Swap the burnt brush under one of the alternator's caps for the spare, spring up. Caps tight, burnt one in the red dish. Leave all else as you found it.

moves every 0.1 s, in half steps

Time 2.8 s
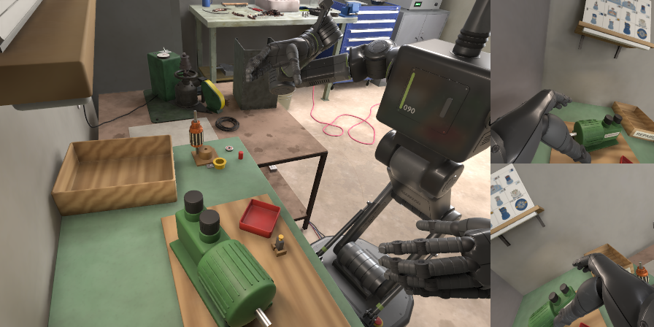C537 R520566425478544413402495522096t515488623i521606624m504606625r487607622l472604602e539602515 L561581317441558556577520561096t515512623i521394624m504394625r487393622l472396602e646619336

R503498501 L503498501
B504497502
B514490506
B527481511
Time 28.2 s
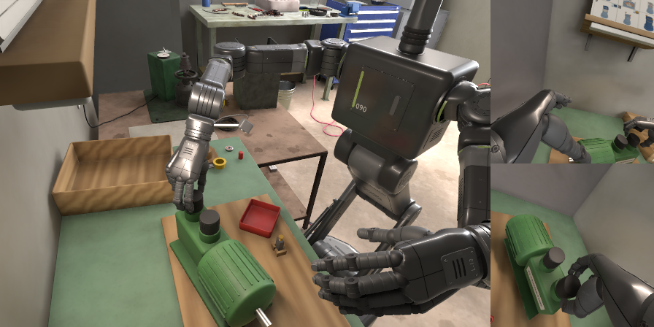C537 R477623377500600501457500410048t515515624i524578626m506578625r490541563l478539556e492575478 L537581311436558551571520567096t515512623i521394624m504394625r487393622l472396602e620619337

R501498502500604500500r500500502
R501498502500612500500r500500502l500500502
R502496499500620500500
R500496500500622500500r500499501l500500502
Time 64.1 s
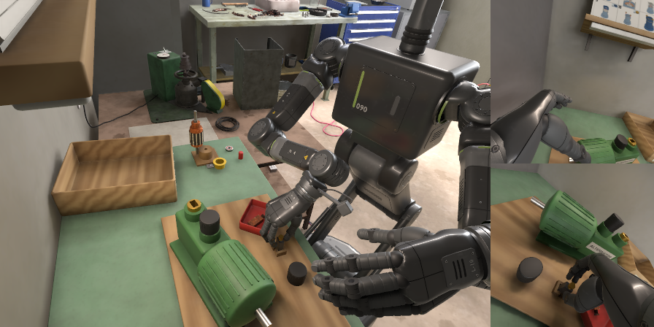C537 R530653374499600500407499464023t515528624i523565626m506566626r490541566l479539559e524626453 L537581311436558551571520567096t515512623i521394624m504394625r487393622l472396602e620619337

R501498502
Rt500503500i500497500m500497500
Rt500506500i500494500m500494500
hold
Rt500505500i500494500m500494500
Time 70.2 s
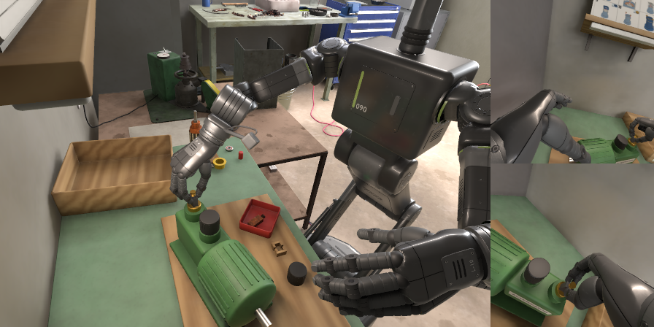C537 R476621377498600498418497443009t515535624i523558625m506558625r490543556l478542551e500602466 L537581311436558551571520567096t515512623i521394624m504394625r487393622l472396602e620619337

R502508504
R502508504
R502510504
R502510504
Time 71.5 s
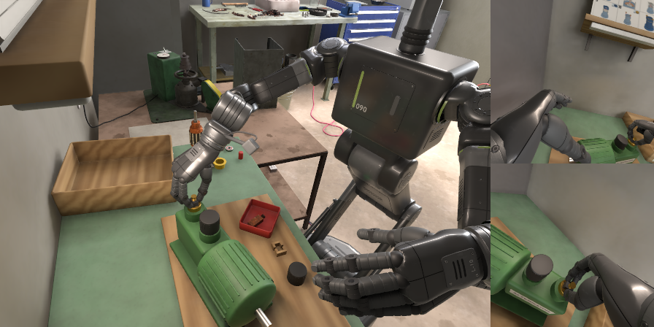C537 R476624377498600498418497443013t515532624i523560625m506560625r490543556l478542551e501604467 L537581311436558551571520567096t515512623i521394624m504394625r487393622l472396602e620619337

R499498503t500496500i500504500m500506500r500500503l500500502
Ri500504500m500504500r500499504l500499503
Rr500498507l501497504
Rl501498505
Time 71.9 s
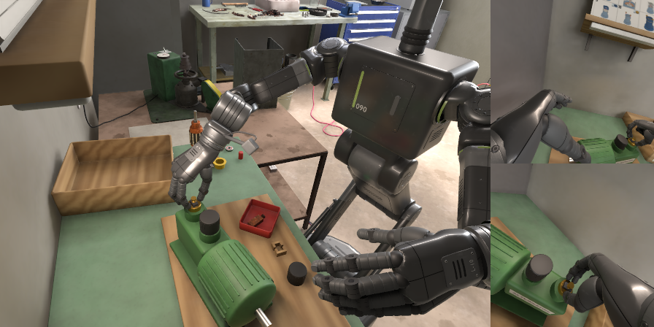C537 R476624377498600498418497443021t515529624i523565625m506565625r490541561l478540554e501604467 L537581311436558551571520567096t515512623i521394624m504394625r487393622l472396602e620619337

R502486504r500501503l500500503
R502468504r500500502l500500503
R509452501496498502500t500495500i500505500m500505500r500500502e493476494
R524448495494496502500t500489500i500511500m500511500
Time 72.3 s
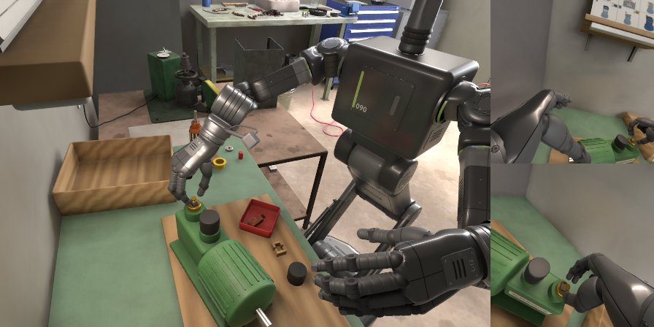C537 R476620377498600497418496443022t515528624i523565625m506566625r490541564l478539558e500602466 L537581311436558551571520567096t515512623i521394624m504394625r487393622l472396602e620619337

R551460488488492507500t500486500i500514500m500514500r500499501l500500501
R582482478479486511500
R605498472474482515500
R613502469472482516500
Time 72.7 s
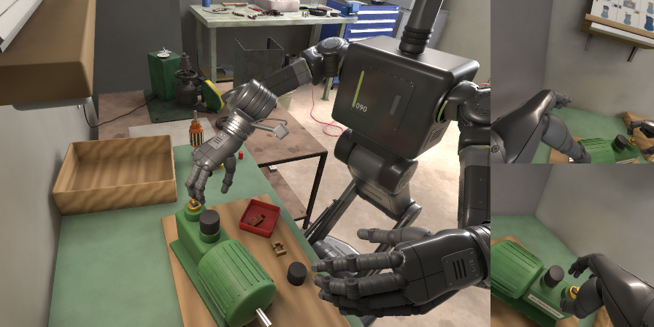C537 R491614372491598484424483437051t514514624i524580625m507580625r490540566l478539559e502605466 L537581311436558551571520567096t515512623i521394624m504394625r487393622l472396602e621619337

R615504468471482514500e521540494
R616506466471480514500
R612514467477478512500
R606528468487478510500
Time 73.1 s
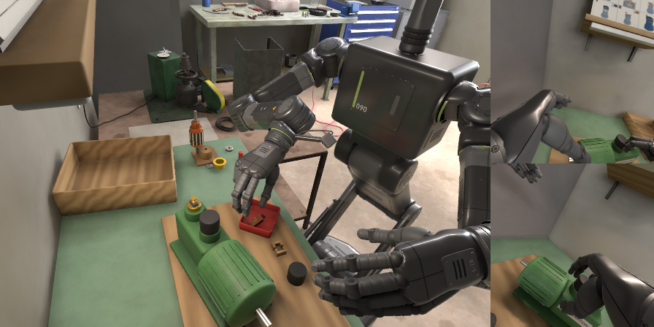C537 R513616364485592464436463433052t514514624i524580625m507581625r490540566l478539559e506613464 L537581311436558551571520567096t515512623i521394624m504394625r487393622l472396602e620619337

R596548470502476504500
R577564473516476498500e523512471
R559576476527478493500e518502469
R544578480532480493500
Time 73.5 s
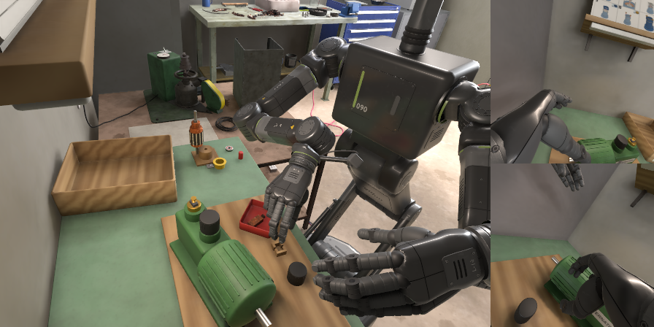C537 R530628358490595470447469421052t514514624i524580625m507581625r490540566l478539559e512617458 L537581311436558551571520567096t515512623i521394624m504394625r487393622l472396602e620619337

R539576484536480492500
R535574486536480492500
R531566487532482493500
R526552489524486495500
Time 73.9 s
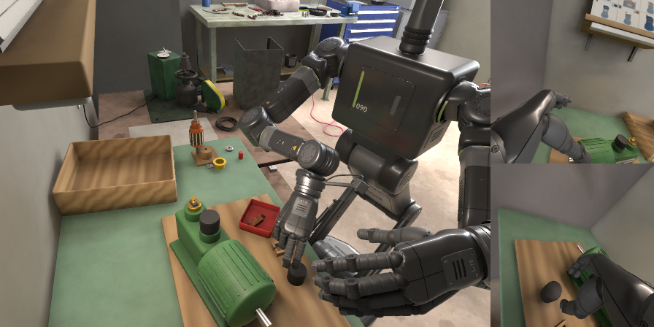C537 R536642355497600490457490410052t514514624i524580625m507581625r490540566l478539559e516616451 L537581311436558551571520567096t515512623i521394624m504394625r487393622l472396602e620619337

R517532495516492496500
R508514499
hold
hold
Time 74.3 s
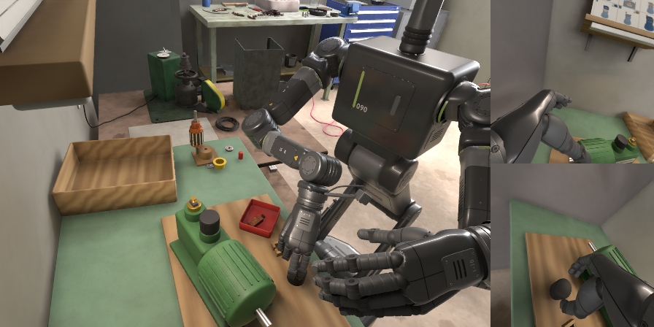C537 R539648354500600500461500408052t514514624i524580625m507581625r490540566l478539559e518616448 L537581311436558551571520567096t515512623i521394624m504394625r487393622l472396602e620619337

hold
R501510502500500500500
R501522502
R501530502
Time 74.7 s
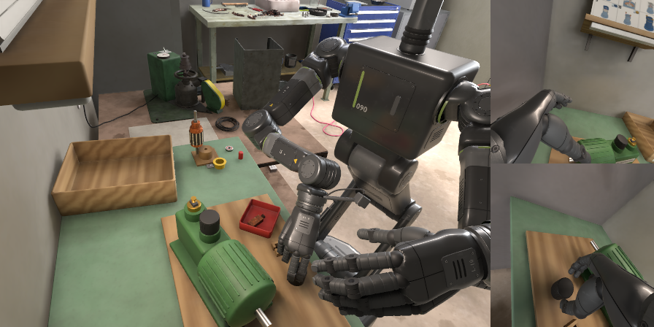C537 R540651354500600500461500408052t514514624i524580625m507581625r490540566l478539559e519617449 L537581311436558551571520567096t515512623i521394624m504394625r487393622l472396602e620619337

R501530502t501501500i500499500m500499500
R500528504
R500522504
R500512504
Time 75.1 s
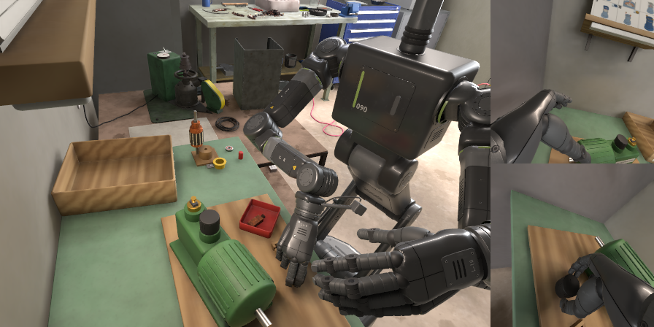C537 R539657354500600500461500408050t515515624i523579625m506580625r490540566l478539559e520620450 L537581311436558551571520567096t515512623i521394624m504394625r487393622l472396602e620619337

R501504502
hold
Rt500503500i500497500m500497500
Rt500508500i500492500m500491500
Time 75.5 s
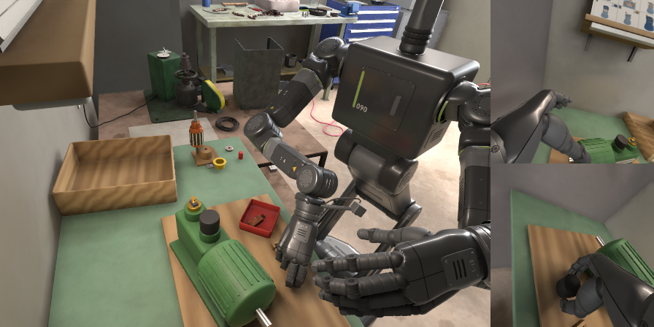C537 R539658354500600500461500408047t515516624i523577625m506578625r490540566l478539559e520620450 L537581311436558551571520567096t515512623i521394624m504394625r487393622l472396602e620619337

Rt500504500i500498500m500498500
Rt501517497i499492499m500492498r500500498l501500499
Rt502531491i499485497m499486495r500500497l501500497
Rt504539485i498478494m499480493r500500497
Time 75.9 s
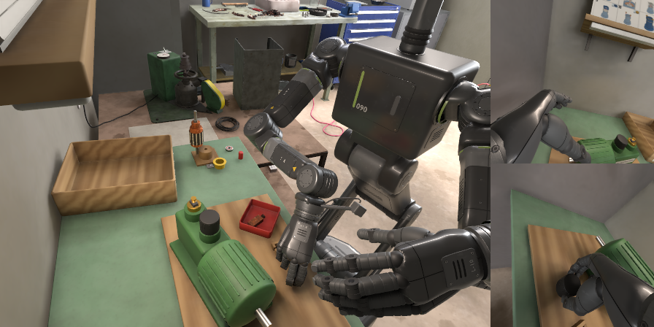C537 R540657354500600500461500408036t515523624i524574625m506573625r490540563l479539557e520620450 L537581311436558551571520567096t515512623i521394624m504394625r487393622l472396602e620619337

Rr500500497l501500497
Rt504538485i498477494m500480493r500500497
Rt503536486i498478494m500481493r500500497l500500498
Rt503532488i497480495m500483494r500500497l500500498
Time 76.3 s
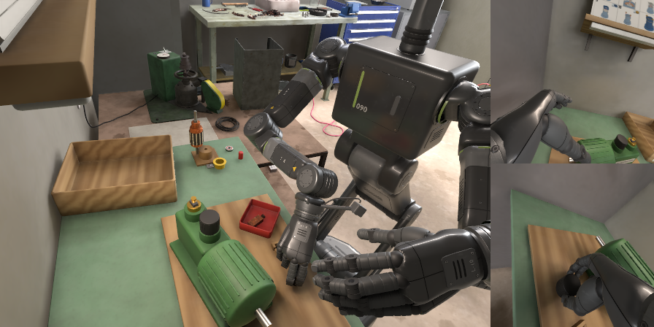C537 R540657354500600500461500408035t515523624i525573625m507573625r490540560l479539555e520620450 L537581311436558551571520567096t515512623i521394624m504394625r487393622l472396602e620619337

Rt502529491i497484496m499486496l500501498
Rt502525493i498486497m499488497r500501498l500501498
R499486503t502522494i498487497m500489497l500501498e494488496
R499468503498498501500t502520495i498488497m500490497r500501498
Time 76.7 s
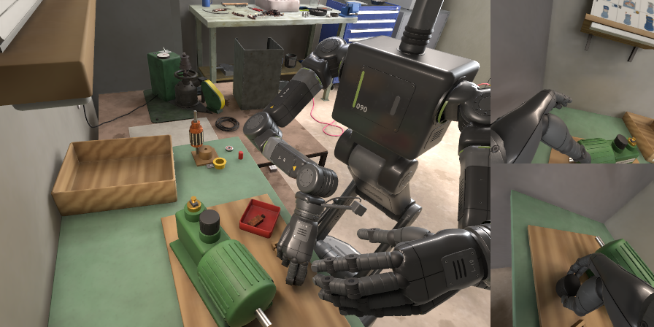C537 R539656354500600500461500408036t515522624i524573625m506573625r490541558l479540552e520620450 L537581311436558551571520567096t515512623i521394624m504394625r487393622l472396602e620619337

R498446505493492505500t501519495m500491497r499501499l500501499
R493430509486484508500t502520495m500490497
R487420512481478512500t502524494i499487498m500489497r500502499l500501499
R484418513477474514500t502527492i499486497m500488496
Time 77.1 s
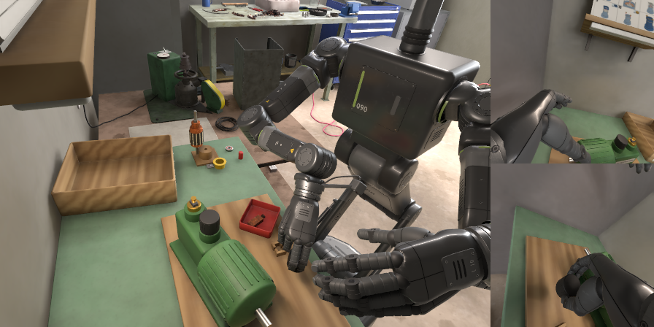C537 R538644355495600492470491405036t515522624i524573625m506572625r490542557l478541551e515616453 L537581311436558551571520567096t515512623i521394624m504394625r487393622l472396602e620619337

R484414513476472516500t502528492i498485497
R484414513474470517500t502527492e459468536
R484416513474470515500t502526492
R480418515476472514500
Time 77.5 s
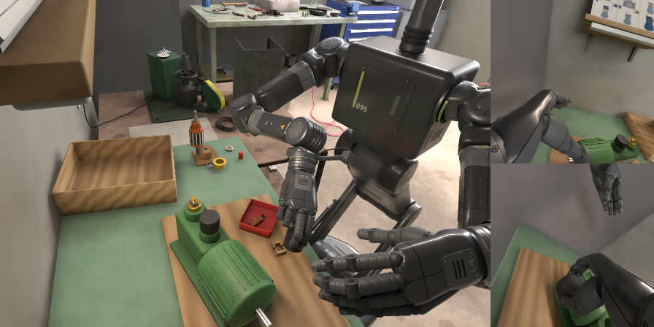C537 R534626356487595471495470405036t515522624i523573626m506572625r490543556l478542551e507610460 L537581311436558551571520567096t515512623i521394624m504394625r487393622l472396602e620619337

R468416517479470513500t502525493i499486497
R449420523486466512500
R424436531497468508500
R404460535510474503500t502524494i498487497m500489497
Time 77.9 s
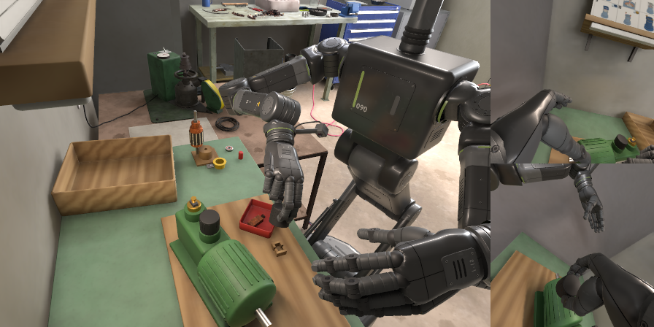C537 R522612361487592462517464408036t515522624i524573626m506572625r490543556l478542551e499601470 L537581311436558551571520567096t515512623i521394624m504394625r487393622l472396602e620619337

R390480538521480498500t502523494
R388496537526482496500m500490497
R386502538530484494500
R388504537532484493500
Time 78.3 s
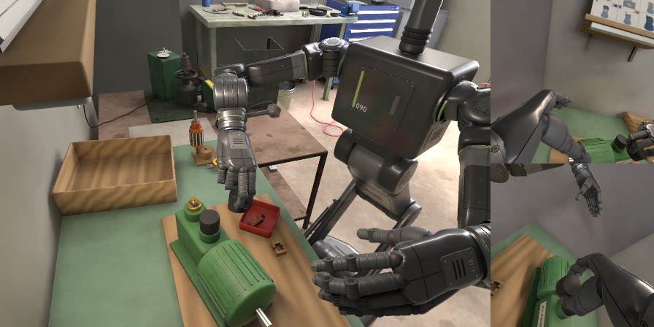C537 R502611367493597475526478406036t515522624i523573626m507572625r490543556l478542551e494591476 L537581311436558551571520567096t515512623i521394624m504394625r487393622l472396602e620619337

R390504538530484494500
R398504535528484495500
R413502531524488496500
R434502525520492496500
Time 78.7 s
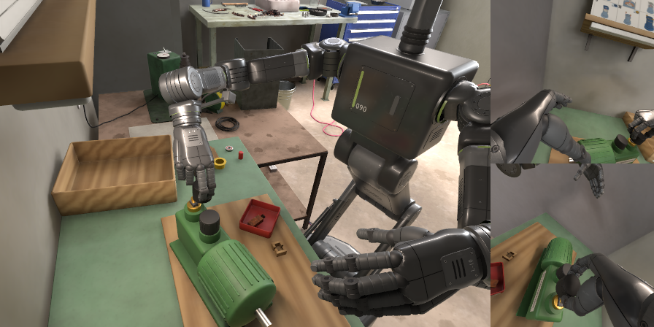C537 R482612375499600494536495407036t515522624i523573626m507572625r490543556l478542551e495584470 L537581311436558551571520567096t515512623i521394624m504394625r487393622l472396602e620619337

R459500517513494499500
R482500509
R495498504
hold
hold
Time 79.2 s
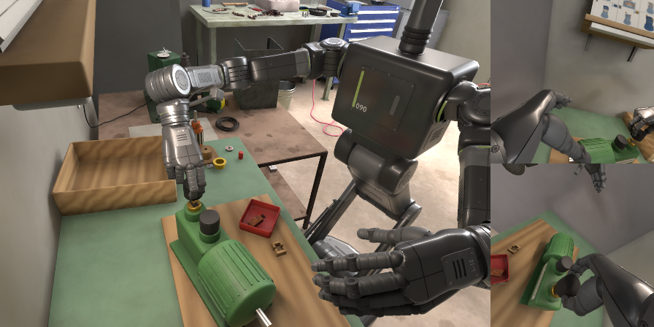C537 R476613377500600500538500408036t515522624i523573626m507572625r490543556l478542551e495582466 L537581311436558551571520567096t515512623i521394624m504394625r487393622l472396602e621619337

hold
R501502502
R502506504
R502510504
R502510504
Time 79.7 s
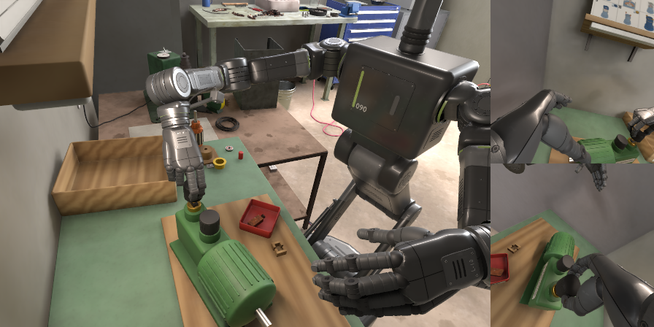C537 R476614377500600500538500407036t515522624i523573626m507572625r490543556l478542551e495583467 L537581311436558551571520567096t515512623i521394624m504394625r487393622l472396602e621619337

R501508502
R501508502
R501508502
R502510504
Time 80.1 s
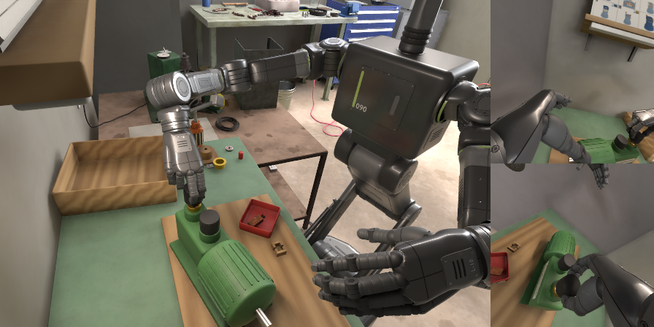C537 R476616377500600500538500407036t515522624i523573626m507572625r490543556l478542551e495584467 L537581311436558551571520567096t515512623i521394624m504394625r487393622l472396602e621619337

R502508504
R502510504
R501508502
R501510502
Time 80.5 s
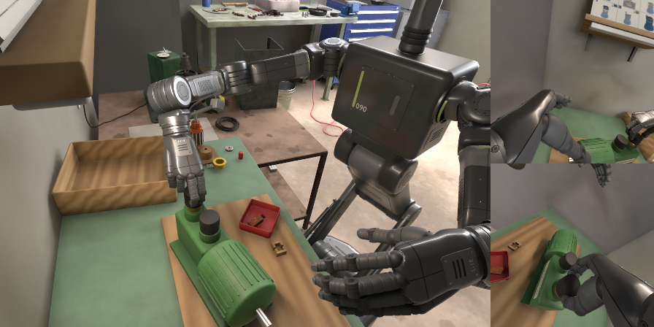C537 R476619377500600500538500407036t515522624i523573626m507572625r490543556l478542551e496585467 L537581311436558551571520567096t515512623i521394624m504394625r487393622l472396602e621619337

R501508502
R502510504e498498501
R502508504
R501508502
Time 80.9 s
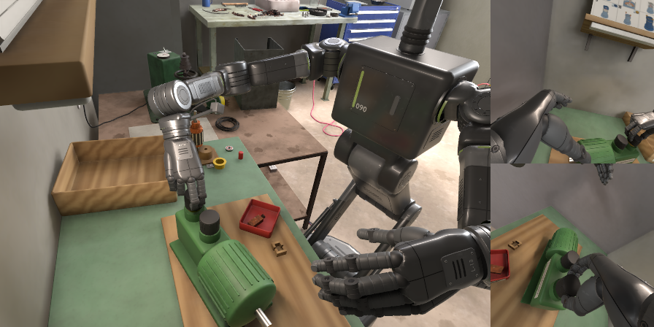C537 R476621377499600500538500407036t515522624i523573626m507572625r490543556l478542551e495585468 L537581311436558551571520567096t515512623i521394624m504394625r487393622l472396602e620619337

R501508502
R501508502
R502506504
R501498502
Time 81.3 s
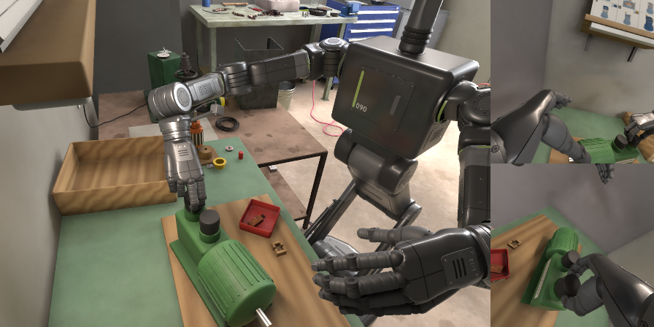C537 R476622377499600500538500407036t515522624i523573625m507572625r490543556l478542551e496586467 L537581311436558551571520567096t515512623i521394624m504394625r487393622l472396602e620619337

Rt503524493
R502498504
R502498504
hold
hold
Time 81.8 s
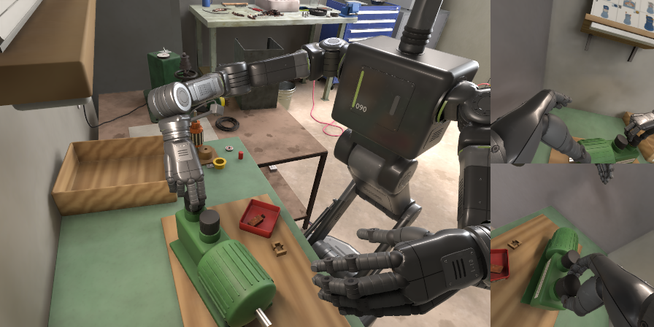C537 R476622377500600500538500407036t515522624i523573625m507572625r490543556l478542551e496586467 L537581311436558551571520567096t515512623i521394624m504394625r487393622l472396602e620619337

R502498504500512500500
R502498504500528500500t503522494i499488497m499491497
R502498504500556500500t502520495i499489497m499491498
R503498501500578500500t502519496m500492498
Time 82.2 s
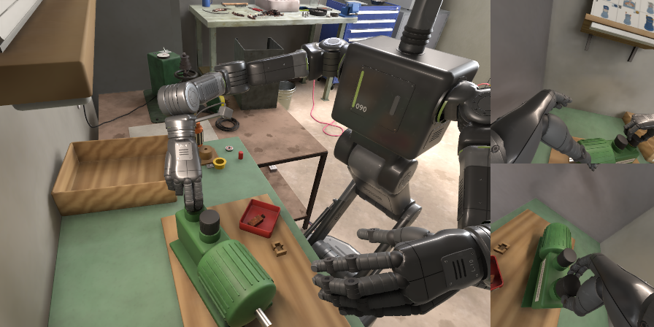C537 R476622377500600500513501401036t515522624i524573625m506572625r490543556l478542551e494587472 L537581311436558551571520567096t515512623i521394624m504394625r487393622l472396602e621619337

R503498501500592500500
R503498501499596498500
R501498502499600498500
R501498502500604500500
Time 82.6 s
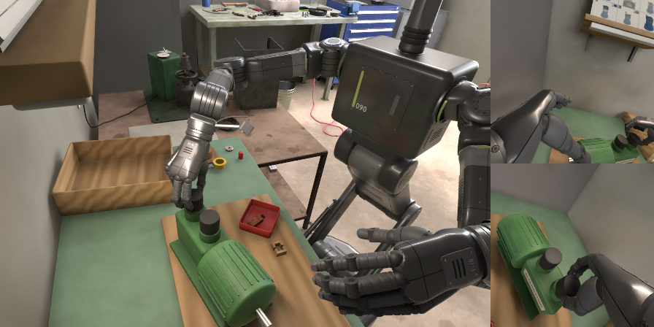C537 R476622377500600500449501414036t515521624i524573625m506572625r490543556l478542551e493585476 L537581311436558551571520567096t515512623i521394624m504394625r487393622l472396602e621619337

R503498501500608500500
R503498501500612500500
R500498500500612500500
R500498500501610502500
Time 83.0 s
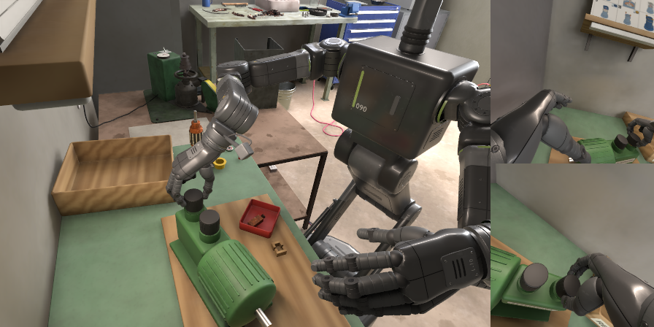C537 R476622377500600500404500473036t515521625i524572625m506572625r490543556l478542551e496585465 L537581311436558551571520567096t515512623i521394624m504394625r487393622l472396602e620619337

R501498502501612502500
R501500502500612500500e550482400
R501500502502608499500e555456402
R501498502502600499500t504520495i499490498e561450406
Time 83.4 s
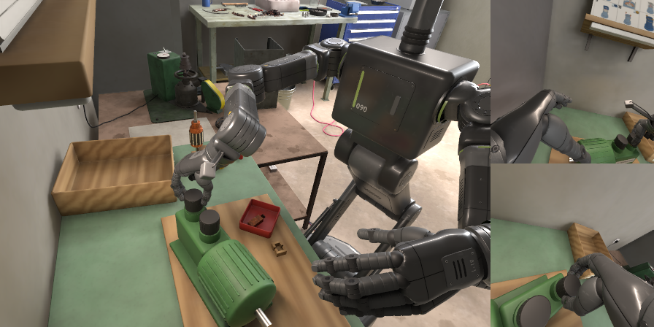C537 R476622377500600500411500545036t514521624i524572625m506572625r490543556l478542551e505581446 L537581311436558551571520567096t515512623i521394624m504394625r487393622l472396602e620619337

R501500502500592500500t503516497i499492499m500494499e568458412
R502500504500570500500t501506499i499497499m500498499
R500498504500544500500t500499500i500500499m500500499e547478451
R500498504499512498500t500499500i500501500m500501500
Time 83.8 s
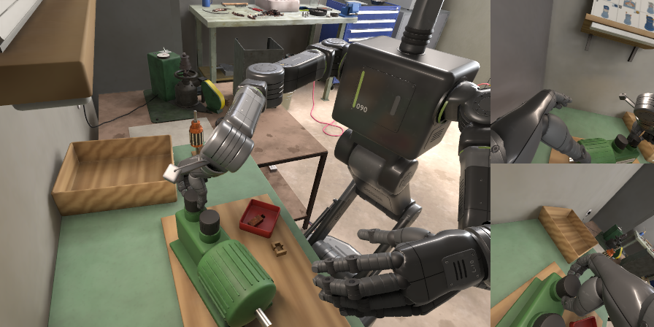C537 R476622376499600500437499578039t514519624i524574625m506573625r490543556l478542551e516575433 L537581311436558551571520567096t515512623i521394624m504394625r487393622l472396602e620619337

R500498504499486498500t500498500i500502500m500501500
R500498504499452498500t501498500i500502500m500502500
R502498504500426500500t501495500i500504500m500504500r500500501l500500501
R502498504500406500500t500496500i500503500r500500503l500499503e433492586
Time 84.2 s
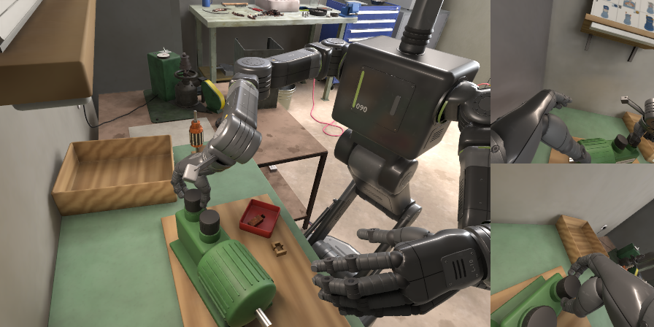C537 R476622377500600500414500551046t515516625i524577625m506577625r490543557l478542551e509574441 L537581311436558551571520567096t515512623i521394624m504394625r487393622l472396602e620619337

R502498504500392500500t500498500r500499504l501497504
R502498504499382498500r500498507l500499504
R503498503499382498500l500499502
R503498501499380498500i500500501r499500503l500500502
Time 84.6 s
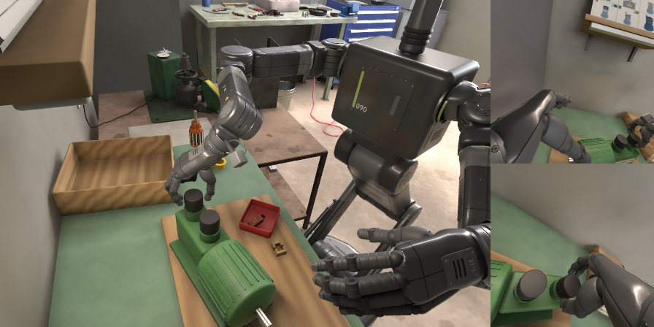C537 R476623377500600501404500473048t514515624i524578625m506578625r490541564l478540556e497573461 L537581311436558551571520567096t515512623i521394624m504394625r487393622l472396602e620619337

R501496502497380499500r499500502
R501496502497382499500r500500502l501500502e479512580
R499496503497394499500
R500496500497402499500l500500502
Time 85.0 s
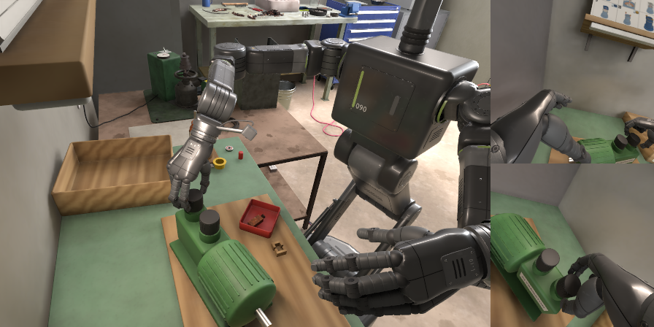C537 R476622377500600501450501413048t514515624i524578626m506578625r490541566l479539558e492576476 L537581311436558551571520567096t515512623i521394624m504394625r487393622l472396602e620619337

R500496500497408499500l500500502
R500498500498410501500r500499500
R500498500498410501500
R501498502500406500500
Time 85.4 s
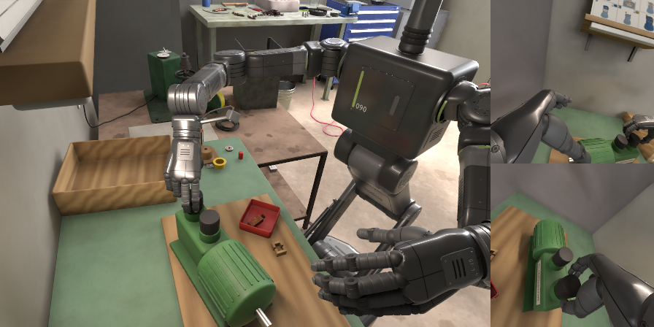C537 R476622377500600500502500400048t514515624i524578626m506578625r490540566l479539559e493580476 L537581311436558551571520567096t515512623i521394624m504394625r487393622l472396602e620619337

R501498502500402500500
R503498501498416501500t501505500i500494500m500495500
R503498501498440501500
Rt500505500i500494500m500495500
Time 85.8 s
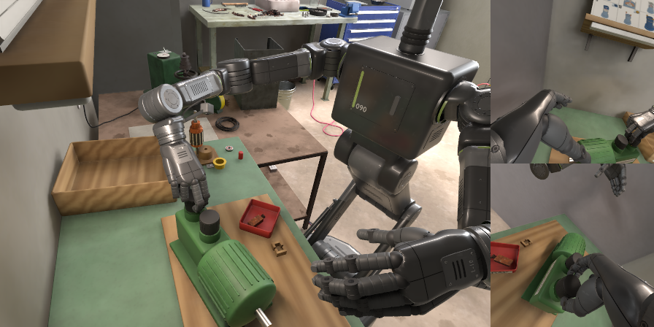C537 R476622376500600500555500417041t515518625i524574626m506574625r490540566l479539559e497581462 L537581311436558551571520567096t515512623i521394624m504394625r487393622l472396602e620619337

R502496504500504500500t500500499i500498500m500499500
R500498504500536500500t500513497i499493498m500495498r500501499l500500499e485500538
R500498504500568500500t502526494i499487497m500489497r500500497l500500497
R500496504500588500500t503532491i498484496m499486495l501500497
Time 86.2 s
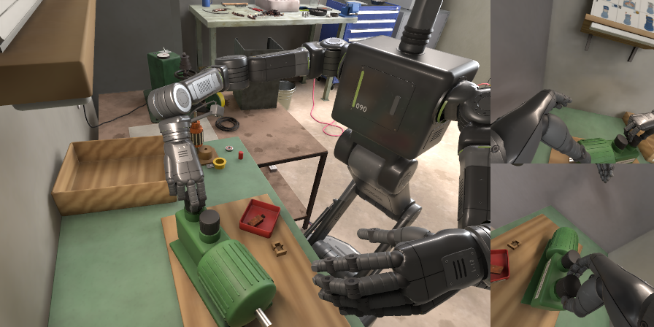C537 R476622377500600500530500404036t515521624i524571625m507572625r490540564l478539557e495581468 L537581311436558551571520567096t515512623i521394624m504394625r487393622l472396602e621619337

R502496504498592501500t504531490i498483495m499486495r500500497e482480561
R501496502500590500500t504531490i497481495m499484495r500500497l501501498
R501496502500590500500t503526493i498484496m500486496r500500497l500500498e495478519
R501496502500592500500t503523494i498486497m500488497r500500497l500500498
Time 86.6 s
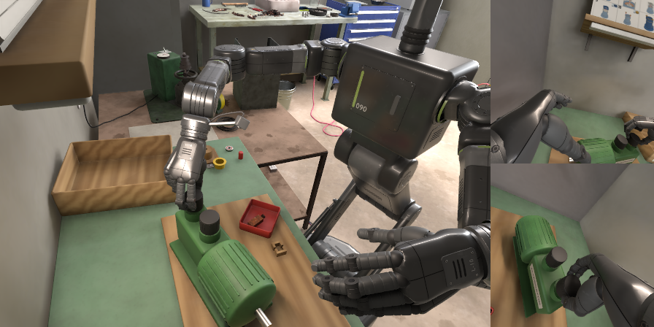C537 R476622377500600501468501405035t515521624i524571625m506572625r490540560l479540555e492577478 L537581311436558551571520567096t515512623i521394624m504394625r487393622l472396602e621619337

R501498502500594500500t502520495i498488497m500490497r500500497l500500498
R501498502500602500500t502516497i498490498m500492498l500501498
R501498502500614500500t502513497i499491498m500493498r500501498l500501498
R501498502498620501500m500494498e523488419
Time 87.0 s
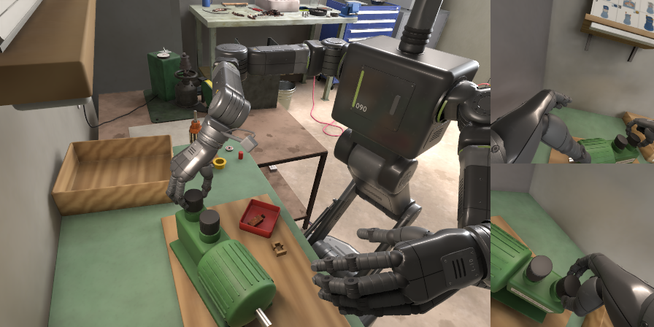C537 R476622377500600500413500450036t515521624i524572626m506572625r491541558l479541552e494575471 L537581311436558551571520567096t515512623i521394624m504394625r487393622l472396602e621619337

R501498502498622501500l500501499
R501498502500622500500t501516497i498490498m500493498r499501499l500501499
R501498502502622499500t502520496i498489498m500491498
R502498504502614499500t502521495m500491497r499501499e564502392
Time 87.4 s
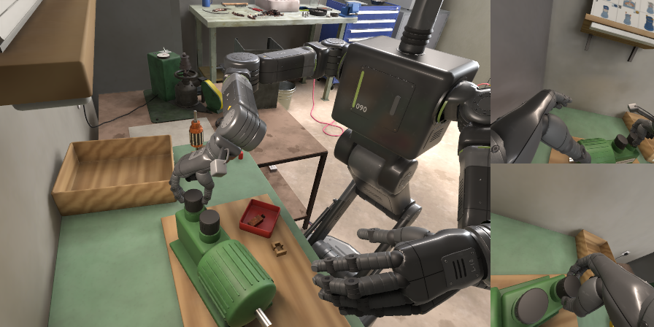C537 R476622377500600500405500530036t514520624i524571626m506571625r490541557l478542551e501575451 L537581311436558551571520567096t515512623i521394624m504394625r487393622l472396602e620619337

R503498503502602499500t503521495r500502499
R502498504500590500500t503515497i499492498m500494498r500501500e573494408
R503498503500568500500t501505499i500497499m500498499
R503498503500542500500t500499500i500501500m500501500r500499500
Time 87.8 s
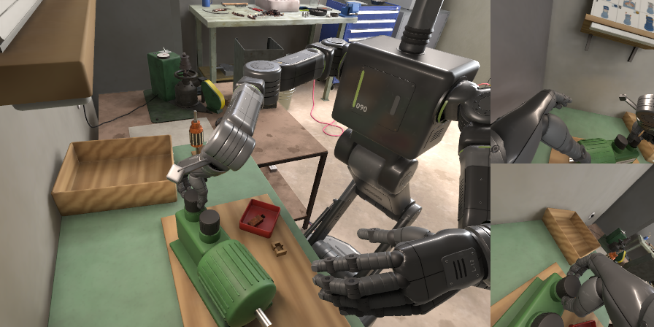C537 R476622377500600500432499573037t514520624i524571626m506572625r490542556l478542551e514574434 L537580311436558551571520567096t515512623i521394624m504394625r487393622l472396602e620619337

R502498504499510498500t500498500i500501500r500499500
R502498504499480498500t500498500i499501500m500501500
R500498504500448500500t500497500i499501500m500501500
R502498504500424500500t500496500i500506500m500505500r500499502l500499501e438494571
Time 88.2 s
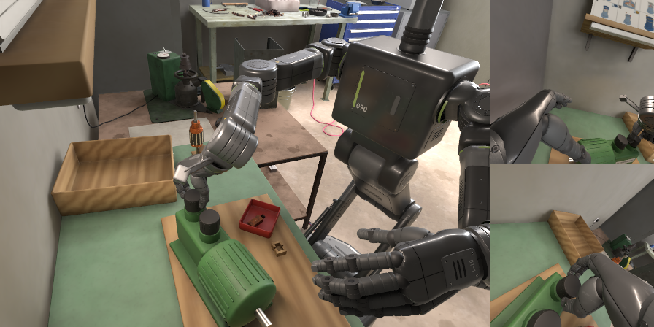C537 R476622376500600500422499562043t514517624i523574626m506575625r490541556l478542551e512574437 L537581311436558551571520567096t515512623i521394624m504394625r487393622l472396602e620619337

R502498504500404500500t501498500m500505500
R502498504499392498500i500503500m500503500r500499506l501498505
R502498504499384498500l501499504e442492606
R502496504499382498500r500500503
